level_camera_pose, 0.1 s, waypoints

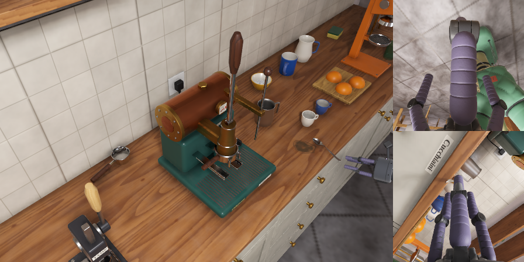R 579 968 806, -79 29 55, -62 -33 -71, 28. L 122 940 152, 0 100 0, 2 0 100, 102. Camera 995, 0 71 71, 100 0 0
R645742452421529555438467429028 L530735288500600500502500600102

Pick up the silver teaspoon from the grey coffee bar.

R645744451425519563442435451031
